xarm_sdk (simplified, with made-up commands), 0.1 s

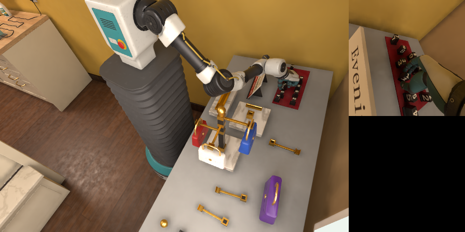R 383 -592 31, 0 0 -100, 84 -54 0, 27, tips 15 26 124, 24 68 125, 6 68 125, -10 40 66, -21 39 60. Base. Camera -495 -741 930, 37 49 -79, 61 -77 -19
arm.set_servo_cartesian([383.3, -591.5, 31.4, -180.0, -0.2, 57.1])
arm.set_gripper_position(242)
arm.move_thumb(14.8, 25.6, 124.5)
arm.move_index(24.0, 67.8, 125.3)
arm.move_middle(5.9, 68.1, 125.4)
arm.move_ring(-9.9, 40.3, 65.9)
arm.move_little(-21.3, 39.1, 59.6)
base.move(0.0, 0.0, 0.0)

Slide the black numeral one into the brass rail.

arm.set_servo_cartesian([383.6, -591.5, 31.8, -180.0, -0.2, 57.1])
arm.set_gripper_position(227)
arm.move_thumb(14.8, 28.7, 124.5)
arm.move_index(24.0, 65.4, 125.3)
arm.move_middle(5.9, 65.7, 125.4)
arm.move_little(-21.1, 39.1, 59.7)
